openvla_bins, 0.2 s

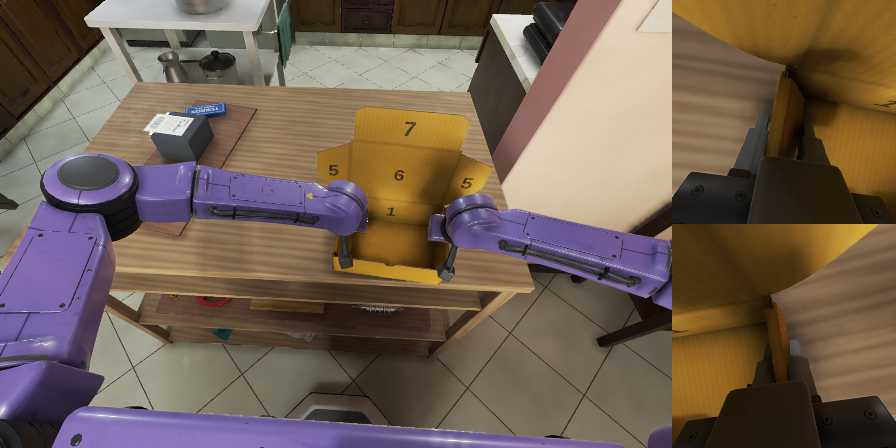R 239 26 711, 6 14 99, 99 12 -8, 14. L 22 2 727, 7 14 99, 99 11 -8, 34. Base. Head 3 55. Camera 1454, 0 -57 -82

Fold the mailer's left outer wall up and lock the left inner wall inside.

128 128 128 128 128 128 0 120 126 127 129 127 127 66 128 128 128 128 128
